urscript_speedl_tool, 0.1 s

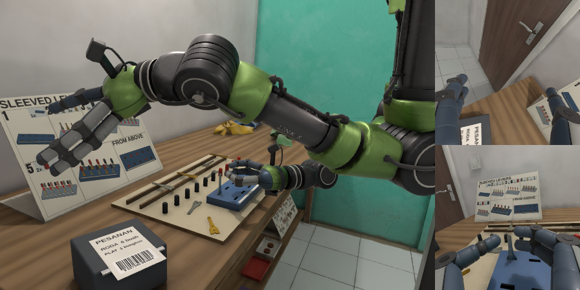R 33 268 719, -96 2 29, 29 2 96, 19, tips 0 -19 129, 12 18 131, -12 17 130. L -228 104 422, -84 50 -19, -39 -32 86, 126, tips 0 75 145, 12 -74 147, -12 -74 147. Base. Camera 364, 1 27 96, 100 -4 0

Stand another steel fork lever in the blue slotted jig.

speedl(in_tool([0.113, 0.002, 0.119, -0.07, -0.54, 0.38]), a=5) # right
rq_move(217) # right
set_thumb([0.000, 0.000, 0.000]) # right
set_index([0.000, 0.000, 0.000]) # right
set_middle([0.000, 0.000, 0.000]) # right
speedl(in_tool([0.000, 0.000, 0.000, 0.00, 0.00, 0.00]), a=5) # left
rq_move(0) # left
set_thumb([0.000, 0.000, 0.000]) # left
set_index([0.000, 0.000, 0.000]) # left
set_middle([0.000, 0.000, 0.000]) # left
set_base([0.000, 0.000, 0.00])
